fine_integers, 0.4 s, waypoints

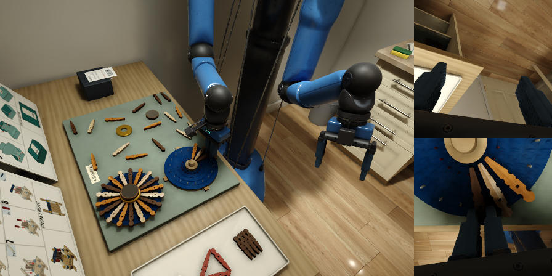R 380 105 43, 0 0 -100, -17 -98 0, 11. L 325 461 201, 29 29 -91, -4 96 29, 94. Base. Camera 873 402 693, -59 -38 -72, -61 79 8
38020,10540,4323,31277,-2734,-20,1117,32510,46067,20100,18,28164,4230,9400,0,0,0

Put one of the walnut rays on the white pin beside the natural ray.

38048,10544,4316,31281,-2735,-41,2617,32528,46056,20124,-41,28139,4102,9400,-58,6,-3
